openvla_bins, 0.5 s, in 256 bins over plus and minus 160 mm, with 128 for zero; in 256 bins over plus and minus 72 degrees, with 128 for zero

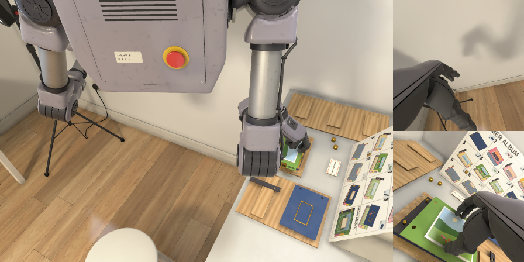R 336 49 1053, 6 68 73, 89 30 -35, 61, tips 15 4 125, 23 80 125, 5 82 125, -12 43 55, -28 40 51. L -399 -267 1280, 5 68 73, -9 73 -68, 96, tips 15 12 123, 26 -105 124, 5 -106 125, -16 -106 122, -40 -102 103. Base. Camera 1619, -5 -69 -73

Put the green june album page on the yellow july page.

131 127 131 128 128 128 122 128 128 128 128 128 128 128 128 128 128 128 128 128 128 128 128 128 128 128 128 128 255 128 128 128 128 128 128 128 128 128 128 128 128 128 128 128 128 128 128
